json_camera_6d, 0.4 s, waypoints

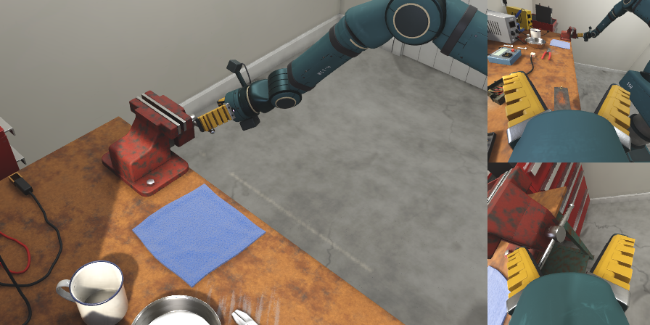R -78 -107 1298, -85 26 46, 34 -40 85, 87. L 457 345 600, -67 -41 62, 74 -50 46, 87. Camera 1756, -1 -73 -68
{"right": {"position": [-0.078, -0.107, 1.298], "rotation": [-0.406, -0.878, -0.253, 0.340, -0.403, 0.850], "gripper": 0.087}, "left": {"position": [0.457, 0.345, 0.600], "rotation": [-0.125, -0.763, -0.634, 0.736, -0.500, 0.457], "gripper": 0.087}}

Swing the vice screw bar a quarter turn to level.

{"right": {"position": [-0.077, -0.103, 1.300], "rotation": [-0.410, -0.876, -0.254, 0.333, -0.403, 0.852], "gripper": 0.087}, "left": {"position": [0.457, 0.345, 0.599], "rotation": [-0.124, -0.763, -0.634, 0.736, -0.500, 0.457], "gripper": 0.087}}
